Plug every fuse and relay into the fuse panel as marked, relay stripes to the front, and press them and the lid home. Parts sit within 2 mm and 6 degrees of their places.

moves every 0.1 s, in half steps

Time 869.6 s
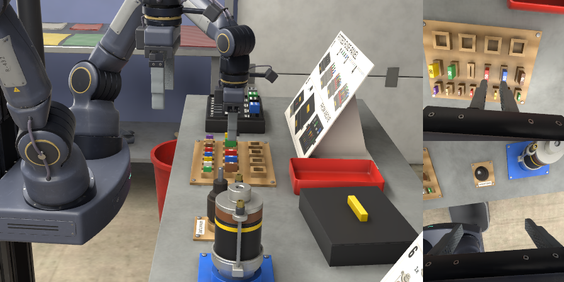C521 R481578507500600500493500400110e404532514 L515629587500600501498501400022e469539644

L497548455
L497548481
L497542497
L499532502
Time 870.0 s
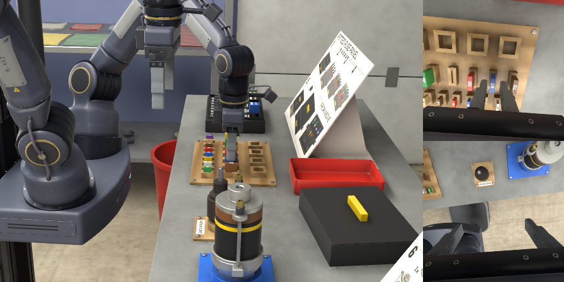C521 R481578507500600500493500400110e404532514 L515639583500600500498500400022e474542638

L500516504
L498506504
hold
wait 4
L498498504
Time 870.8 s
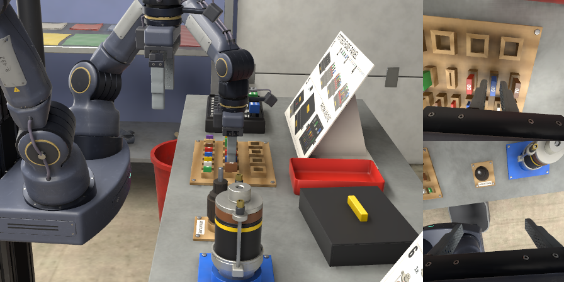C521 R481578507500600500493500400110e404532514 L515640583500600500498500400022e475543638

hold
hold
hold
L497500501500500500478
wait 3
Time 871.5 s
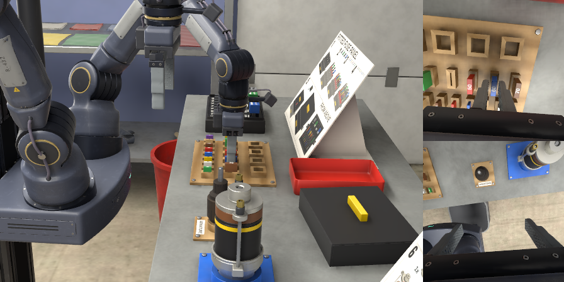C521 R481578507500600500493500400110e404532514 L515640583500600500498500400009e475543638

hold
hold
L499488502
L499470502
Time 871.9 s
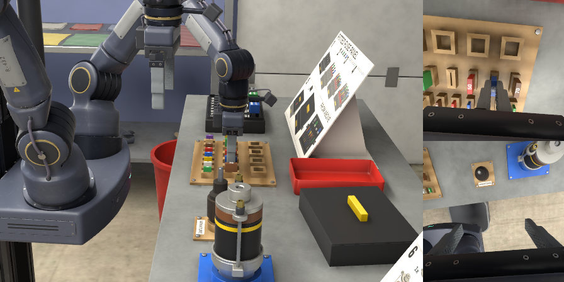C521 R481578507500600500493500400110e404532514 L515640583500600500498500400008e475542638

L498448510
L500432526
L500434552
L503452581
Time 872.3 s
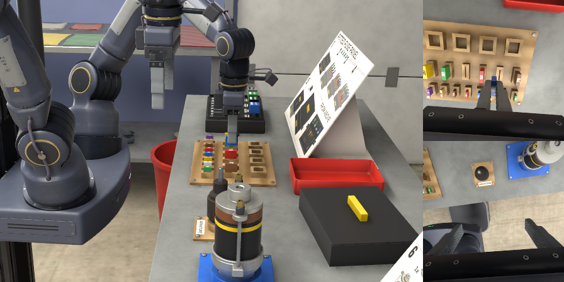C521 R481578507500600500493500400110e404532514 L516628588500600500498500400008e469538644

L503470603500500500500
L503486607
L504494610
L505498608
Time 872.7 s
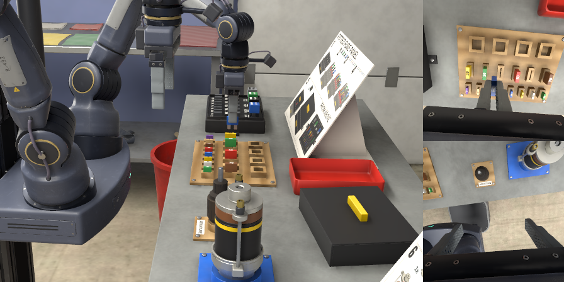C521 R481578507500600500493500400110e404532514 L517624611500600500498500400008e461535657

L504500610
L504500610
L504498612
L504498612
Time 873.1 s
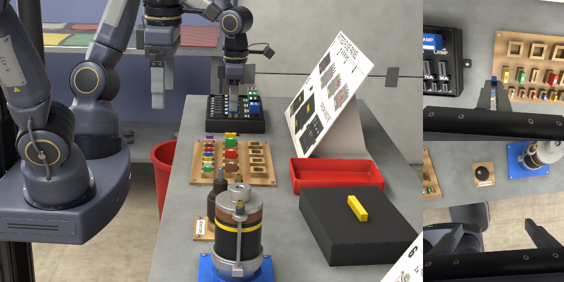C521 R481578507500600500493500400110e404532514 L518624631500600500498500400008e453534666

L503500609
L503500607
L505498608
L505498613
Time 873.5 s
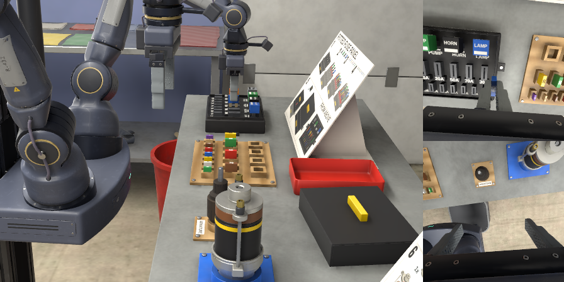C521 R481578507500600500493500400110e404532514 L519624657500600500498500400008e448534671

L504500612
L503500609
L503500598
L503502588
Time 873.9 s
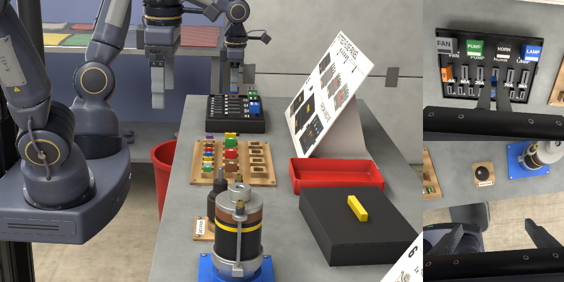C521 R481578507500600500493500400110e404532514 L520624680500600500498500400008e448535675

L502506574
L502510559
L501512539
L499514519
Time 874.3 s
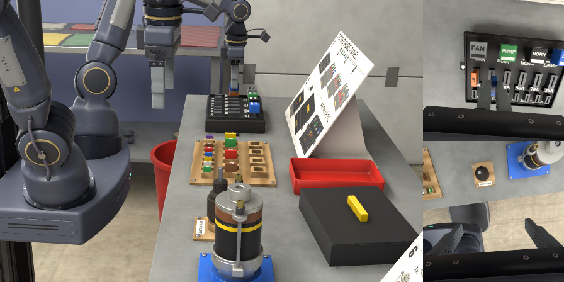C521 R481578507500600500493500400110e404532514 L521626693500600500498500400008e450537677

L498514504
hold
hold
hold
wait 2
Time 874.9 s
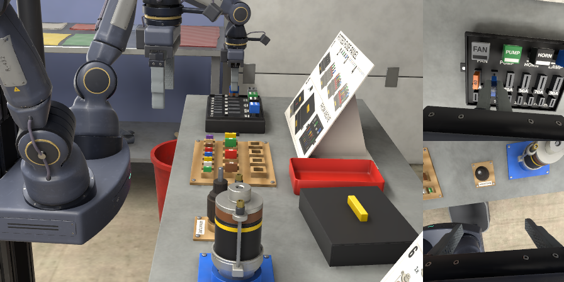C521 R481578507500600500493500400110e404532514 L521628694500600500498500400008e451537677

hold
L499498497
hold
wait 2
L496502500
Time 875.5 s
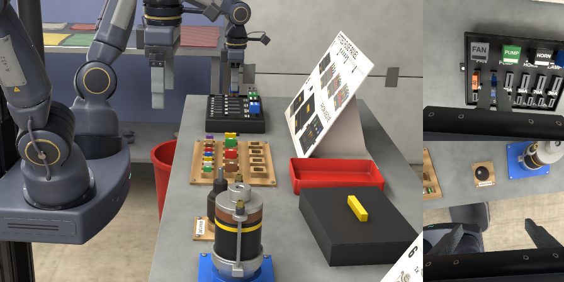C521 R481578507500600500493500400110e404532514 L521628693500600500498500400008e451537677

L496504500
L497508501
L497512501
L498518499
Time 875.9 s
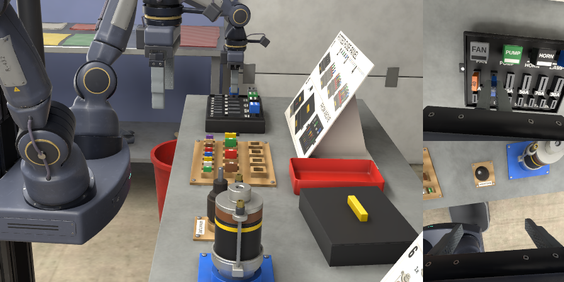C521 R481578507500600500493500400110e404532514 L521630693500600500498500400008e452537677

L496522498
L496524498
L496522498
hold
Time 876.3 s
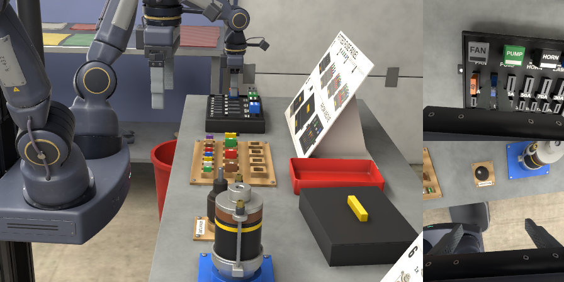C521 R481578507500600500493500400110e404532514 L521632693501600501498501400008e453538678

hold
L498504499
L496498498
L496496498
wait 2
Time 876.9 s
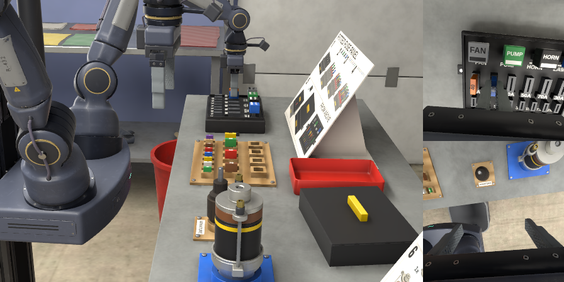C521 R481578507500600500493500400110e404532514 L521632693500600500498500400008e452538678

L496496498500500500514
hold
hold
L498496499
hold
